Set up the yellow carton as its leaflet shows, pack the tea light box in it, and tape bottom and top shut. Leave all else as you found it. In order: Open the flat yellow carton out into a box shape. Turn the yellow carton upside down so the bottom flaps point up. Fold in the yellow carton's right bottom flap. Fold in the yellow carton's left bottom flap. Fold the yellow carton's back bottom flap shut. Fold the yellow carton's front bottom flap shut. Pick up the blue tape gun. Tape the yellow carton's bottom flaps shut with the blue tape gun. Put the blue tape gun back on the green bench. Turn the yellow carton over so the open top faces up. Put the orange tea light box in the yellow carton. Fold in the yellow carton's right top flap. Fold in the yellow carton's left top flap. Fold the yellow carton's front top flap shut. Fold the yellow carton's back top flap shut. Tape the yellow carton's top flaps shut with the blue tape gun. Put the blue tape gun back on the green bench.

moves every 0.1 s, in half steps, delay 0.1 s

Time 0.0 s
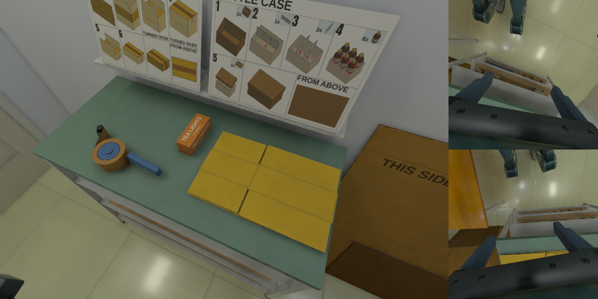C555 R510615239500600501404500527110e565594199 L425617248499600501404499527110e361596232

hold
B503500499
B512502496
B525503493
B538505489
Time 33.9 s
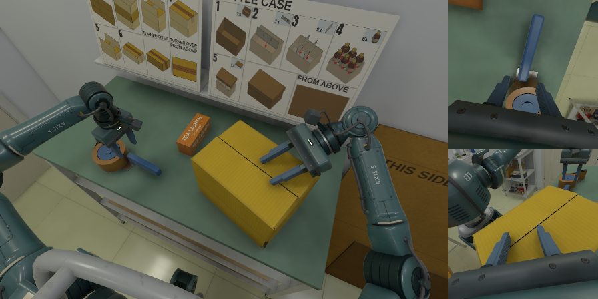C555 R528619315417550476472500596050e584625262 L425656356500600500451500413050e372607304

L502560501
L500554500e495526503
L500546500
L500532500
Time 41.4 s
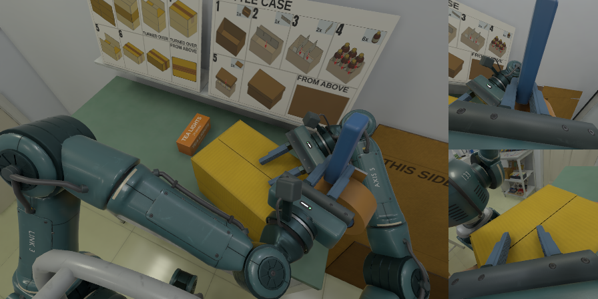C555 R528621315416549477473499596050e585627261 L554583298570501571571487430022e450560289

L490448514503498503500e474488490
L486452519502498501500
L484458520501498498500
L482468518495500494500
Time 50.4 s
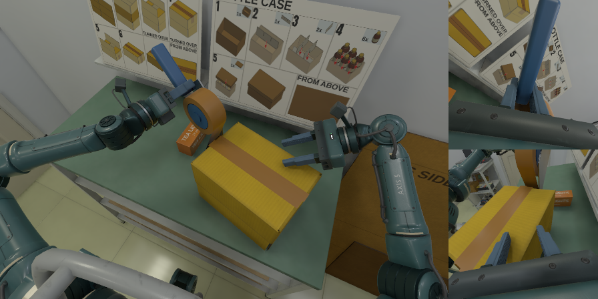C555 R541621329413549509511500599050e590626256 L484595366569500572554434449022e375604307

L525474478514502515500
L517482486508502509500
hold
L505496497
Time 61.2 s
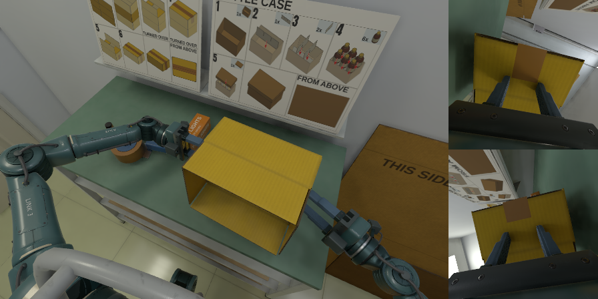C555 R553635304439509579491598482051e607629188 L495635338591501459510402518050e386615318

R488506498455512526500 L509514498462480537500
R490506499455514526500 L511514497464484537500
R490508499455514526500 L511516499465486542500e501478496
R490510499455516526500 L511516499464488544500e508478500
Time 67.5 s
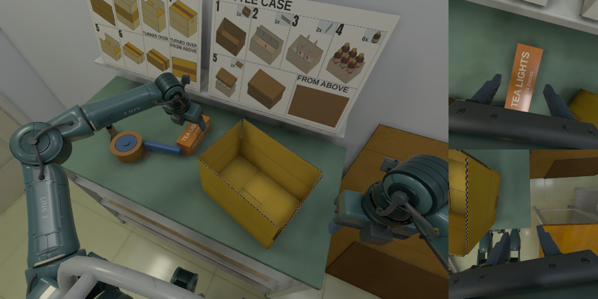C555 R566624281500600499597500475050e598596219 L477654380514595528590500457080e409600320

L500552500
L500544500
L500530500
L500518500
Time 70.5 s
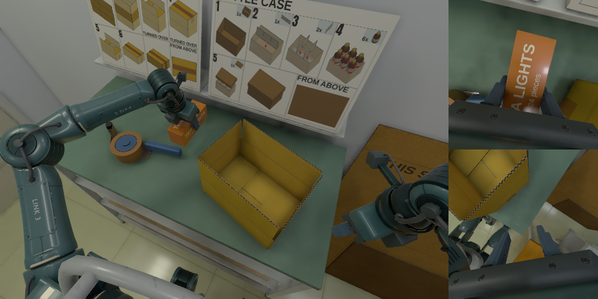C555 R566619283489598514589503545050e600599214 L474639373515595527587500451055e404594316

R495494503517452507500 L507394477501540498500e509472484
R491500502518466510500 L521406479501548498500e523474492
R489508501517480511500 L535424481500556500500e535482500
R489514501516492515500 L544438480500562500500e544488505
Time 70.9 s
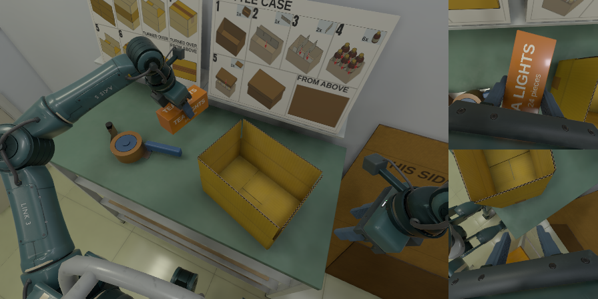C555 R564618284478595522571500570050e603604212 L476618369523595521568500427055e408589314

R488518498514498517500 L553454470498566499500
R488518498514500517500 L561464458500568500500
R487520500516500515500 L570478441501570498500
R489520501516500515500 L575488429501572498500
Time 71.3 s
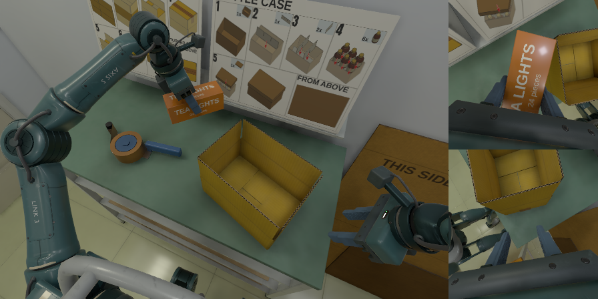C555 R561621284467589531569500572050e605610205 L488609361529595508526500403055e419588315

R490518499516500517500 L578494421498574499500
R488516498516500517500 L579496417498574499500
R488518498516500517500 L581498418500572500500
R488516498514500515500 L578500419501572498500e569498493
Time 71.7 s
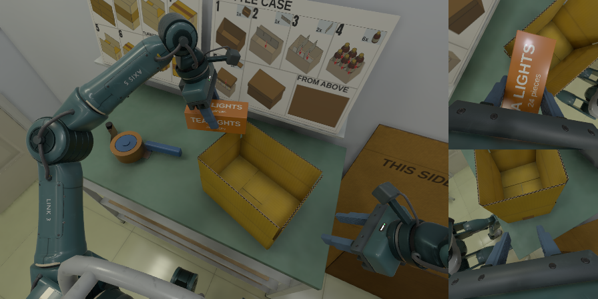C555 R559625284457581541569500572050e607617198 L504608344529595492473500404055e431589316

R490516499512500514500 L574510420498564499500
R492512498511500512500 L570522427498554499500
R496508499508500509500 L558544438500536500500
R496504499505500506500 L545564453501520498500
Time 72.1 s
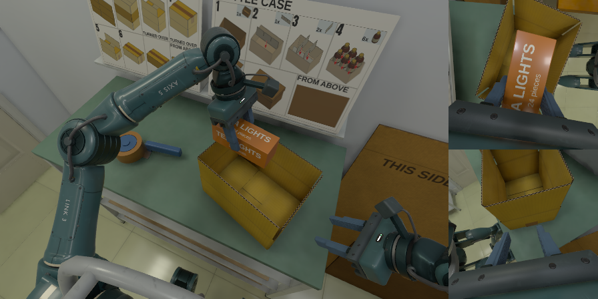C555 R557628283450572548569500572050e607622193 L520612328523595480435500424055e443590315

L530584469501508498500
L518596482
L506604493498500499500e482536524
L501606498e481538523
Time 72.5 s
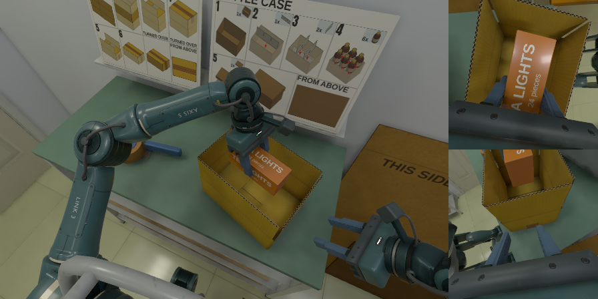C555 R557629283449571549569500572050e607622192 L526630322522595479430501429055e441597320

L498604499e485540523
R500500500 L498600499e490538520
L498588501
L500572500
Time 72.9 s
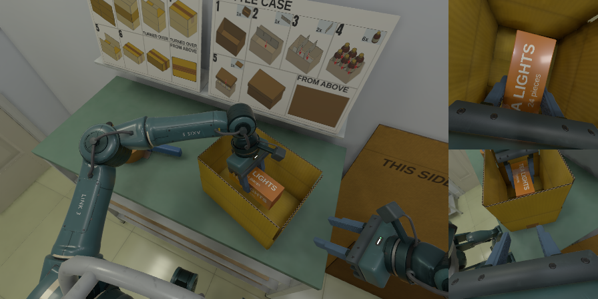C555 R557629283449571549569500572050e607622192 L525653322522595478430500429055e439606324

L500552500
R500500500 L500536500
L498520501
L500510500
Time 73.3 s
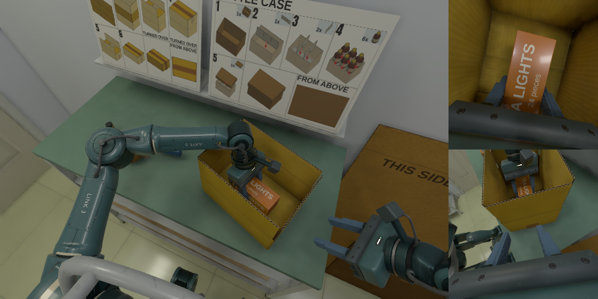C555 R557629283449571549569500572050e607622192 L526663322522595478430500429055e439610325

L500504500
hold
hold
L500498500500500500500
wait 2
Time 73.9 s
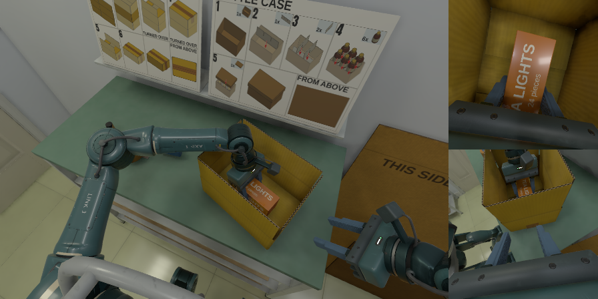C555 R557629283449571549569500572050e607622192 L526664322522595479430501428055e439610325

hold
L500500500500500500540
L500500500500500500540
L500500500500500500540
L500500500500500500540
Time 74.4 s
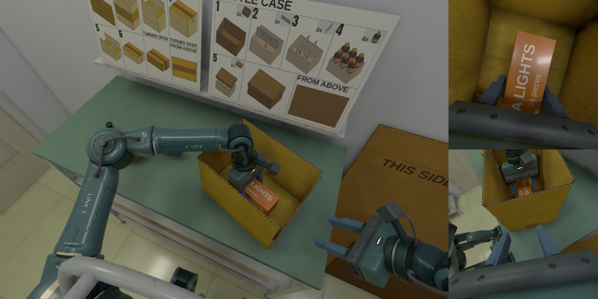C555 R557629283449571549569500572050e607622192 L526664322522595479430501428074e439610325

L500500500500500500536
hold
hold
hold
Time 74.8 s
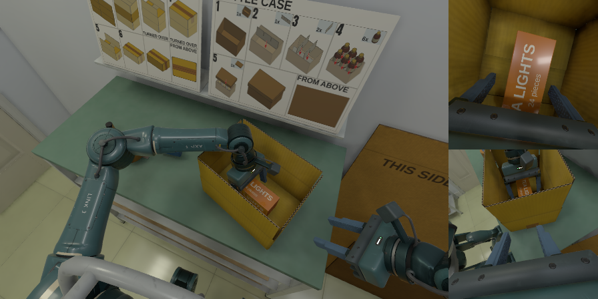C555 R557629283449571549569500572050e607622192 L526664322522595479430501428109e439610325

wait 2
L500496500
R499500502 L500484500501500504500
R497500503 L498464501506500508500
R497500503 L499436502511500512500
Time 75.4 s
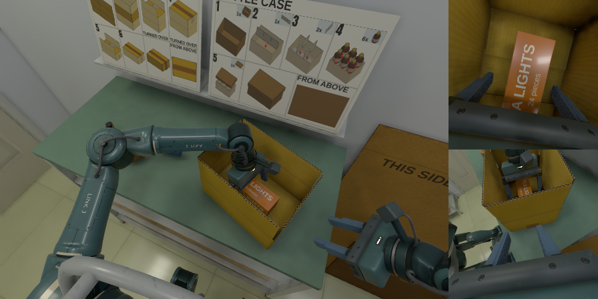C555 R557629284449571549569500572050e607622193 L525662322520596480430500428110e440607324

R495500503 L499414502514500515500
R494500505 L500398500518500518500
R494500507 L498394501520504518500
R494500507 L494394505517512513500
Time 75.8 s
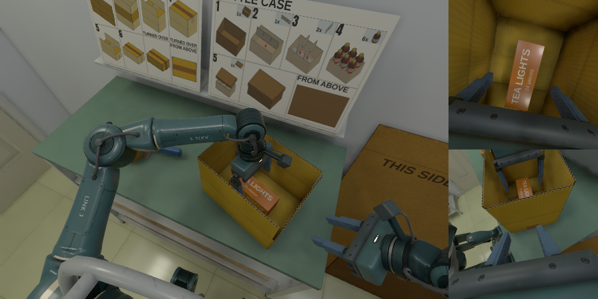C555 R556629285449571549569500572050e607622194 L525643322510599491430500429110e447596317

R494500507 L489406509515526506500e516454467
R494500507 L481420513509544497500e493468481
R494500505 L475432515505560489500
R494500507 L469444520501574482500
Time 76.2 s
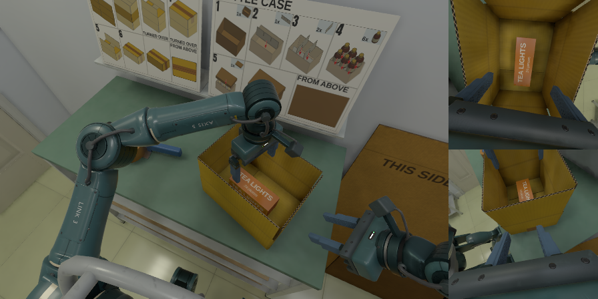C555 R554629286449571549569500572050e607621195 L522624324507600499415505447110e446589313

R494498507 L465452521501582477500
R494500507 L460462523499584475500
R494500507 L457470527498584472500
R494500507 L454478530496582470500
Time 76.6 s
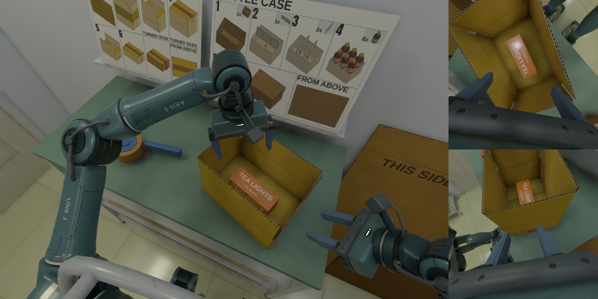C555 R553629287449571549569500572050e607620197 L514614329521597491402521503110e435593318

R492500506 L452488529495578467500
R491500508 L455498526495572469500e460538522
R489500509 L463512520495560475500
R488500513 L476528512497544482500
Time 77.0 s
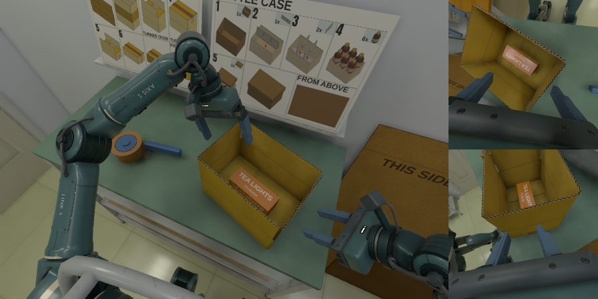C555 R551628289449571549569500572050e607619199 L505612335533591474425542551110e427601323

R488502513 L488538505497526489500
R490500512 L498534499499512496500
R494500507 L503524497
L501512498
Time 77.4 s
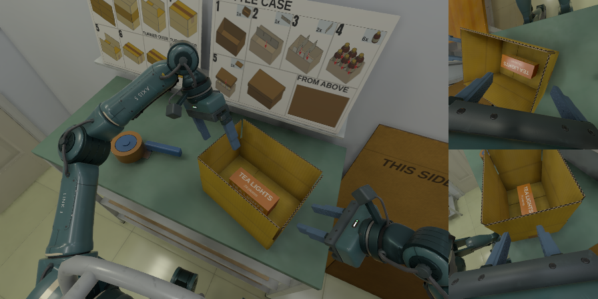C555 R549629291449571549569500572050e607618202 L503619336534588467437547562110e424607325

hold
L500500500
hold
R498500501 L503500497
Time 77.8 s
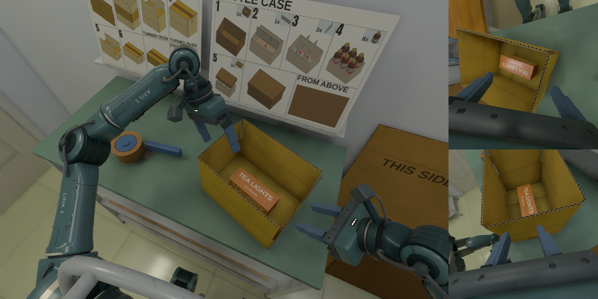C555 R549629291449571549569500572050e607618202 L503620336534588467437547562110e424607325

R491500508 L508500494
R483502516 L517502484
R473506527500502500500 L531506474501500502500
R464512535 L537512465503500503500
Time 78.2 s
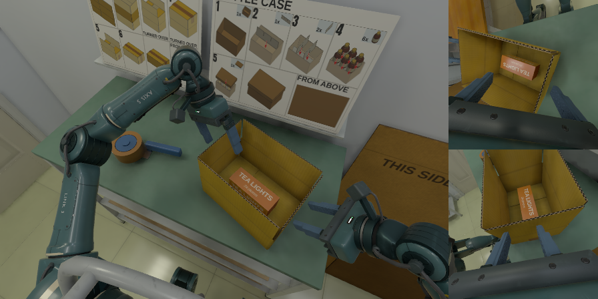C555 R546629294449571549569500572050e607617206 L505620333534588467437547562110e426607325

R461518539 L541522462505500506500
R461522539 L538532463507500506500
R464528535e492486539 L537540465508502509500e524496497
R468530532 L532548468511502512500
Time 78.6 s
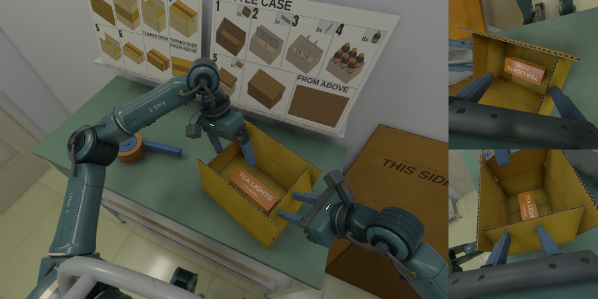C555 R539632301449571549570501572050e606614215 L513625326529591472435541564110e431606325

R473530527 L526554474516500517500
R479530523 L521558479517500520500
R484534518 L517560484521500521500
R488532513 L512562489522500523500
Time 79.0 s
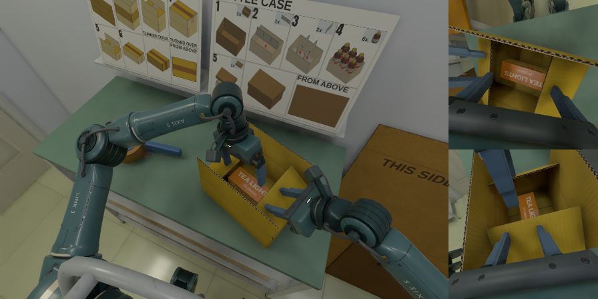C555 R534638306449571549570501572050e605614220 L518635321517597483431524568110e438605324

R494524507 L506560493522500523500
R503504503 L503552497519500520500
R515462500 L501534498512500514500
R526420504 L500522500506500508500
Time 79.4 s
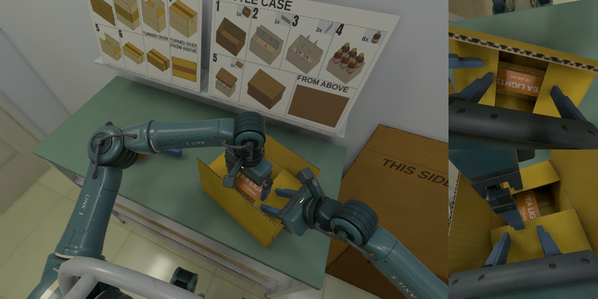C555 R533641307449571549570501571050e605614220 L520646319502600499429503571109e445604322

R535398517502500499500
R544400536504500495500e484462520
R554416556509500490500e481464530
R565440576518500482500e482474534
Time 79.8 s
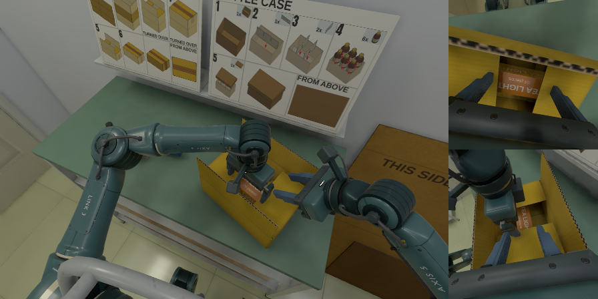C555 R541621312451571551570497571050e602608224 L520647319500600501429500571109e445604322

R576466594526500474500
R578486596532500470500
R570506588532500470500 L500506500
R550520563526500474500
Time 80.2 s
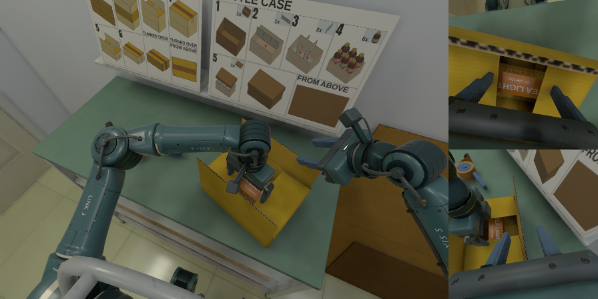C555 R556614331463568564567472569050e599607231 L520647319500600501429500571109e445604322

R519536527518502482500
R491538495512502489500
R476532476
R470522468500500500500
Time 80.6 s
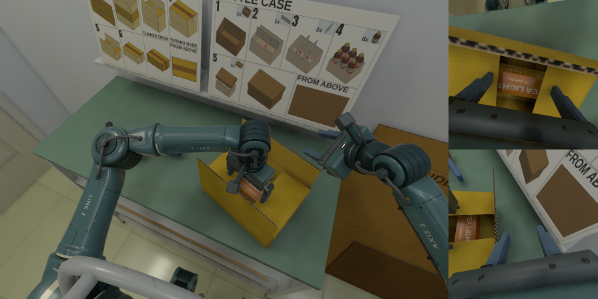C555 R559621335471564572563456564050e601610229 L520647319500600501429500570109e445604322

R470524468494500507500e506498481
R469534470485500514500
R471546471474500524500
R473556473466498530500
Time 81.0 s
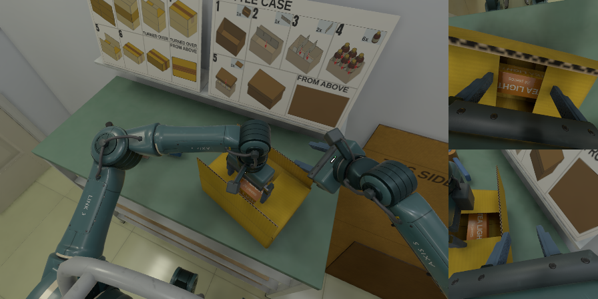C555 R553624328467565568566464566049e602610226 L520647319500600501429500571109e445604322

R474570476464496531500
R477576479470494531500
R481572480482490526500
R488564484492488519500
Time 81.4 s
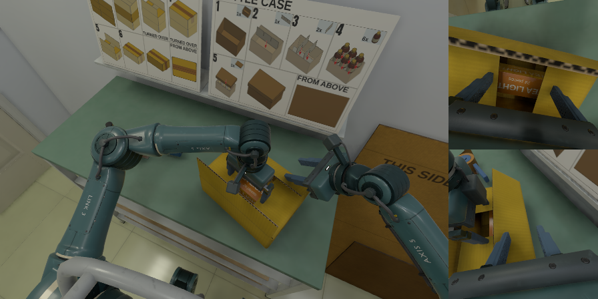C555 R548636323450568553569495572050e604617227 L520647319500600501429500571109e445604322

R495548488501488511500
R498530491503492505500
hold
hold
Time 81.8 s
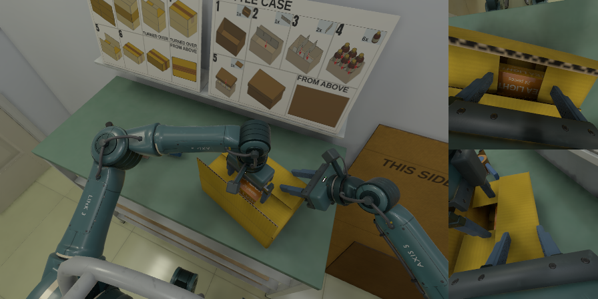C555 R547643321441564549564500577050e605622225 L520647319500600501429500571109e445604322

R500508500
hold
L500498500498500499460
L498484499498500499460
L494460500495494503460
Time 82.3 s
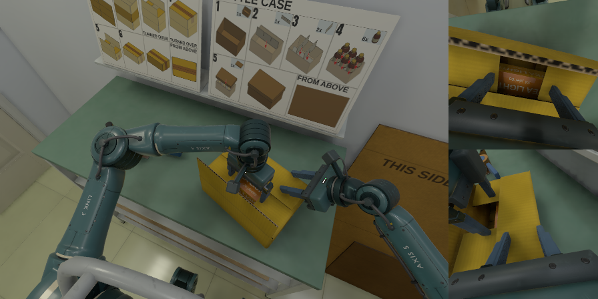C555 R547643321441564549564500577050e605622225 L520646319501600500429500571095e445603322

L488430498486482504460e502472486
L480408498475464507464e502456478
L471404498459442513500e501456477
L467410492449428516500e496460480
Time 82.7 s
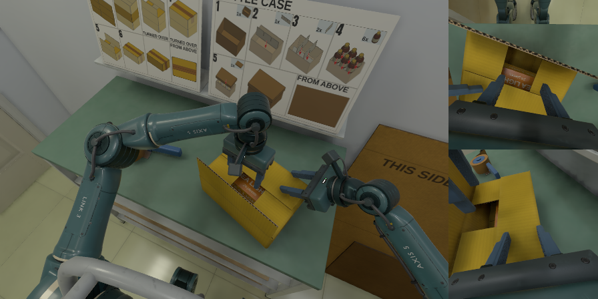C555 R547643321441564549564500577050e605622225 L515629318497598482414507550059e446596318

L463422485446420519500e480474490
L458440473449418523500e458490502
L454462457452416528500e430500512
L451478446455416531500e406502514
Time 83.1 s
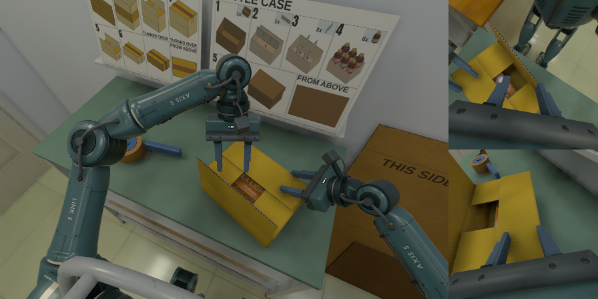C555 R547643321441564549564500577050e605622225 L507616313505585447400500491050e437592318

L451486440457414533500e389500507
L453494442457418533500e387510502
L462508451460430530500
L478524470467446526500
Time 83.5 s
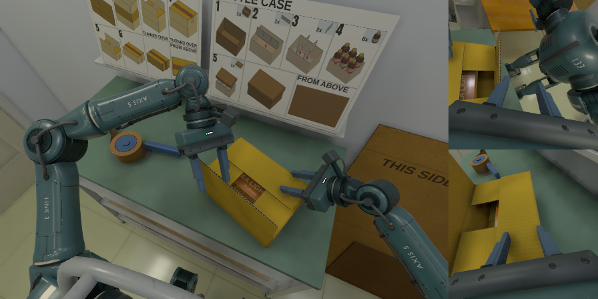C555 R547643321441564549564500577050e605622225 L497615301523568431424468443050e415594318

L500536494480468517500
L516540515491486510500
L529532528
L534524533501500498500
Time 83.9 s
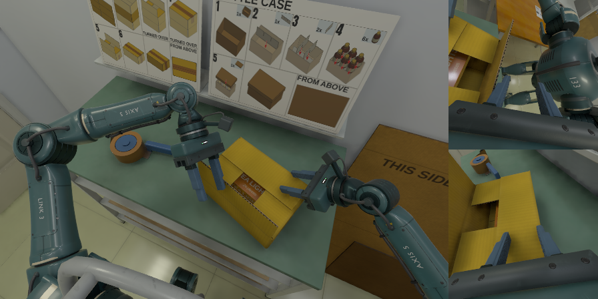C555 R547643321441564549564500577050e605622225 L499621303528564428437456436050e413598320

L532524532506500493500
L531534530514500488500
L527544529523500478500e495506503
L526556526529502471500
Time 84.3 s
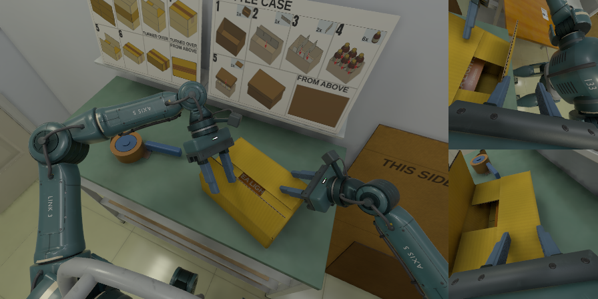C555 R546643321441564549564500577050e605622225 L506625309535567434433469433049e416599321

L524570524532500470500
L522580519528500475500
L516574515522500482500
L510564509513500491500
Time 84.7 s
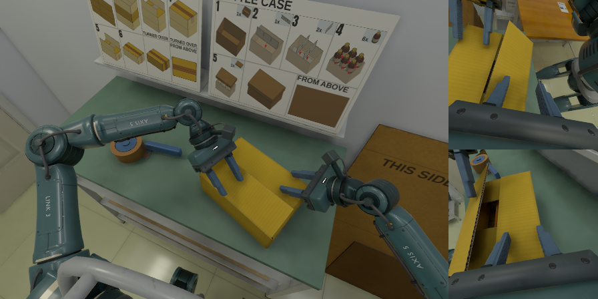C555 R547643321441564549564500577050e605622225 L510638314549570449430498429050e411604323

L505548504505502497500
L502532501
L500518500
hold
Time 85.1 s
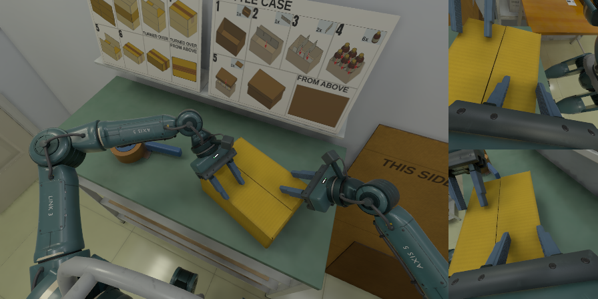C555 R547643321441564549564500577050e605622225 L511643314551570450429501429050e410607323

hold
R498504501500498500500
R494502500500496500500
R487498500499488502500
R479496500499478504500
R471498500500464506500
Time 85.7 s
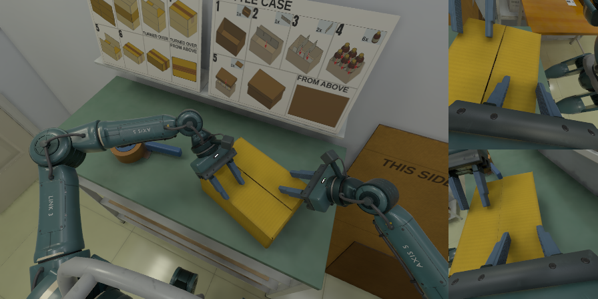C555 R545642321438563546559500580050e605623227 L511643314551570450429501429050e410607324

R465500498502454507500
R463502497502446509500e479514558
R464502495501444511500
R464504495501442511500
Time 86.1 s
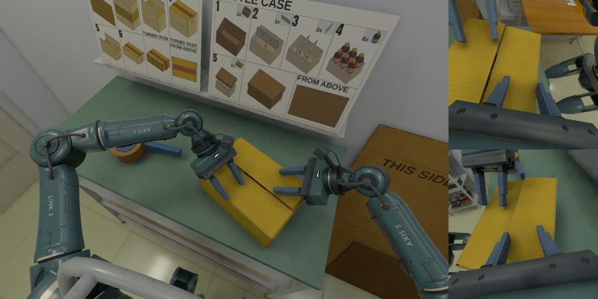C555 R538642320423559523530502595050e601626239 L511643314551570450429501429050e410607324

R464504495503442511500
R466504496503444511500 L497508503
R470504495503448511500 L493502508
R476504495500460506500 L482484520501498502500
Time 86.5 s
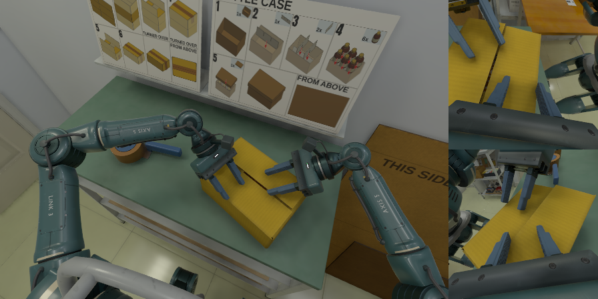C555 R531642319415552491490501600050e592630254 L511643314550570450429501430050e410607324

R484506497499472504500 L467466534501496504500e481482488
R492504498499484502500 L448456549504494507500
R496508499 L432456559509492513500
R500508500500498500500 L415470569513486520500
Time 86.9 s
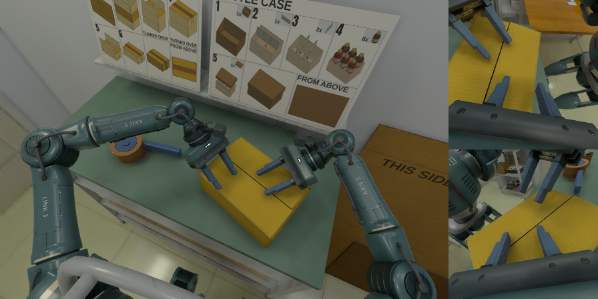C555 R528642318417550477473500596050e587630259 L503636322549573453432499427050e405603321

L403484573517482528500e464474475
L396492577518480532500e466474473
L394494577519478533500e471480477
L391496578519478533500e475484480
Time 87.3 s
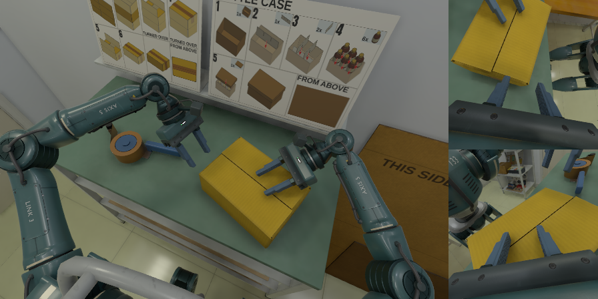C555 R528642318416550477473499596050e587630259 L482633338539586468443496418050e398599316

L392498576519478535500e482484482
L391496578519478535500e488486486
L392496576519478533500e491488489
L394498575519480533500e493490489
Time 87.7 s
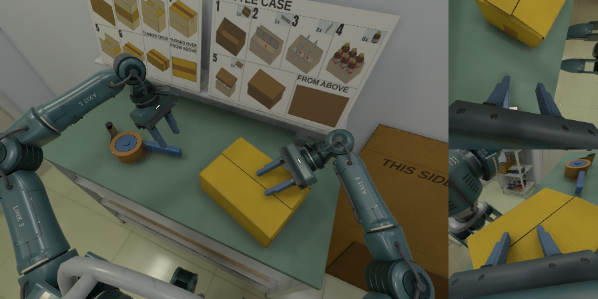C555 R528642318416550477473499596050e587630259 L460632354522597485458496409050e394596312

L400504570518482532500e498492493
L418522557515484525500
L441544543511488518500
L465564525507494512500
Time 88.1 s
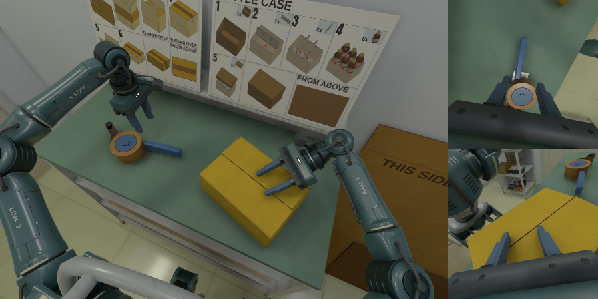C555 R528642318416550477473499596050e587630259 L441634367504600498471499404050e392597312

L486568512
L497554503
L500536500
L500518500
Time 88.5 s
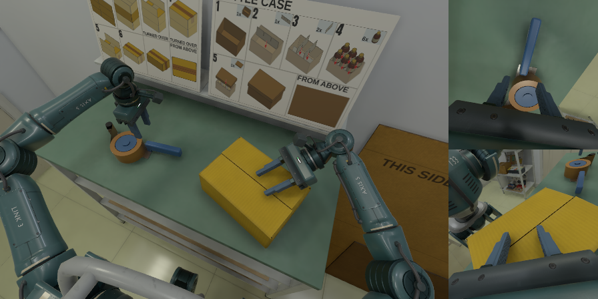C555 R528642318416550477473499596050e587630259 L438646369500600500472500404050e390601313

hold
hold
hold
L502512501
L502526499
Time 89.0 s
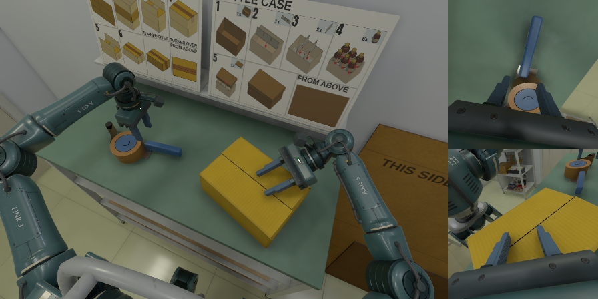C555 R528642318416550477473499596050e587630259 L438648369500600500472500404050e389602313

L504548499
L504560499e489530507
L502564501
L500562500
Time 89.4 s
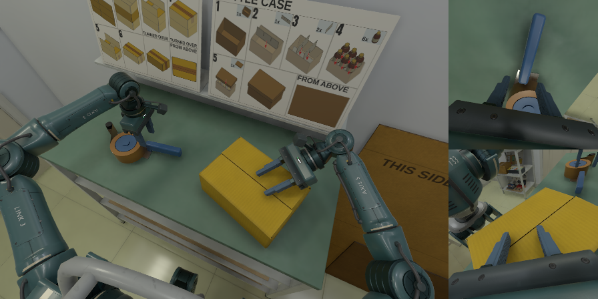C555 R528642318416550477473499596050e587630259 L438658369500600500472500404050e388607314

L500554500
L500546500
L500530500e494520505
L500518500e495516503
